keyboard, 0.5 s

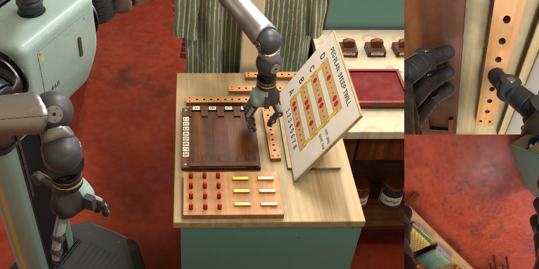R -254 1018 812, 0 100 0, 44 0 90, 126, tips 0 -75 145, 23 74 147, 0 74 147, -23 74 147. L 203 1265 1450, -1 100 0, 100 1 5, 35, tips 0 27 145, 23 -26 147, 0 -26 147, -23 -26 147. Base. Camera 1300, 1 67 74, 100 -1 0

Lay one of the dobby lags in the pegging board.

L> d28 f3 w15 j1
